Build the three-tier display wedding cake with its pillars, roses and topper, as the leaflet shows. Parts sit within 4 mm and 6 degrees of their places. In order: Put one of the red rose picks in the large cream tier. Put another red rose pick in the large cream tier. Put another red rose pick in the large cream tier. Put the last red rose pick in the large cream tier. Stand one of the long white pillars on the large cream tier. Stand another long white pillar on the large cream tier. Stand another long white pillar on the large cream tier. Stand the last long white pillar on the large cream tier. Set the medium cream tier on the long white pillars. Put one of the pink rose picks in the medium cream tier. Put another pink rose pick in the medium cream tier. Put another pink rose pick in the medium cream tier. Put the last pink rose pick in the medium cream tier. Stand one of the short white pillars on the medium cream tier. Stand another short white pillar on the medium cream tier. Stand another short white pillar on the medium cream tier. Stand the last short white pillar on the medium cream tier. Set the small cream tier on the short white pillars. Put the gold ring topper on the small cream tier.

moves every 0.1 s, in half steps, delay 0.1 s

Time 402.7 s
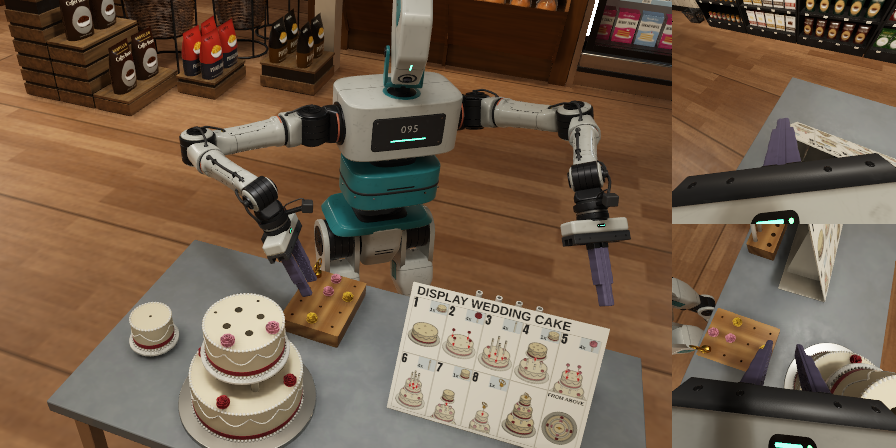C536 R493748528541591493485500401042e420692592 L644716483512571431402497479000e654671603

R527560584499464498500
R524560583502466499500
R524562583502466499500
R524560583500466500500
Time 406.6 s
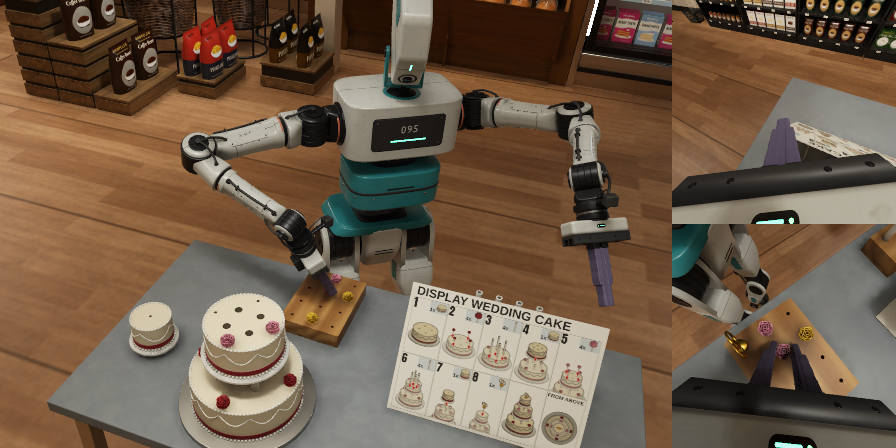C536 R505781565539591517539501408027e420697593 L644716483512571431402497479000e654671603

R491414484500504500500
R479416463500510500500
R466428441500516500500
R461434430502518499500
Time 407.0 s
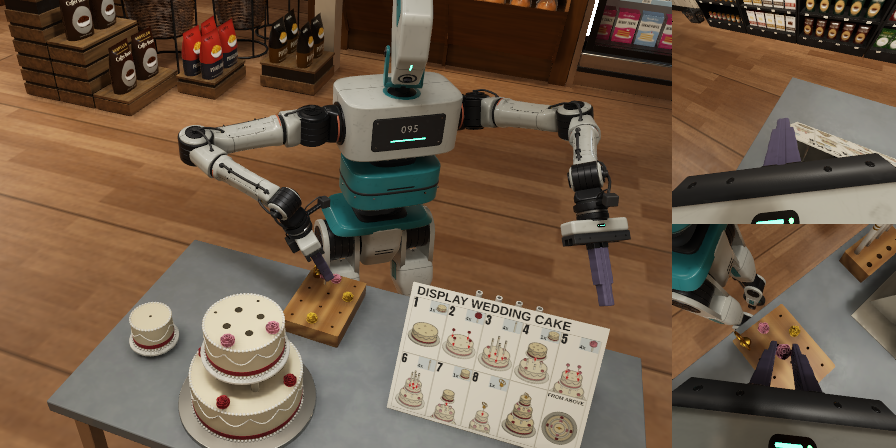C536 R501764559540591514533500406027e418694597 L644716483512571431402497479000e654671603

R460436428502518499500
R461436430500518500500
R461436430499518502500
R460436428499520502500
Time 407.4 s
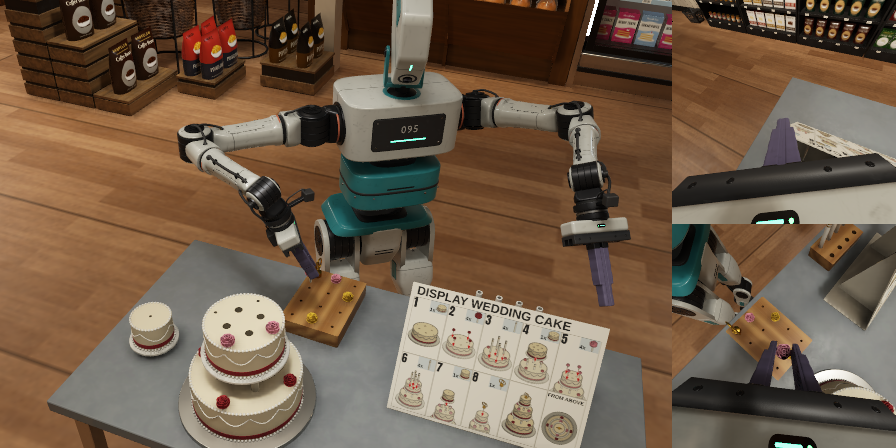C536 R492749544542591509520501402027e418692597 L644716483512571431402497479000e654671603

R458436429500520500500
R456438429500520500500
R456440427500522500500
R453444426498524501500e519480472
